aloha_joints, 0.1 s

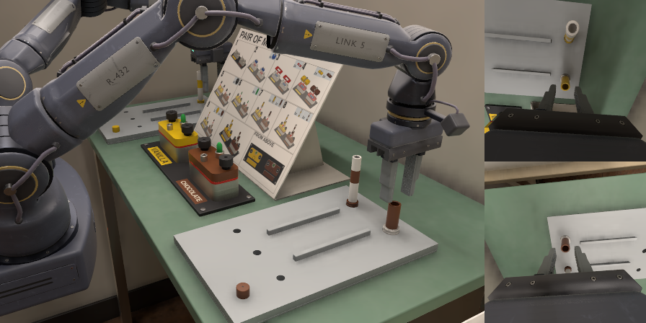R joints 5 52 -30 46 5 79 -113, 608 -413 77, 0 1 -100, -100 0 0, 36. L joints 23 51 37 58 -48 82 -79, 608 308 78, 0 0 -100, 100 0 0, 36. Torso joints 492. Base. Camera 83 -877 439, 42 80 -42, 88 -47 -1
[0.394, 0.887, 0.638, 1.008, -0.841, 1.440, -1.372, 0.33, 0.082, 0.905, -0.521, 0.798, 0.086, 1.372, -1.977, 0.33, 0.492, 0.000, 0.000, 0.000]

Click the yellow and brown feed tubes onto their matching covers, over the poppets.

[0.397, 0.891, 0.636, 1.016, -0.843, 1.428, -1.369, 0.33, 0.082, 0.909, -0.520, 0.804, 0.086, 1.361, -1.976, 0.33, 0.491, 0.000, 0.000, 0.000]
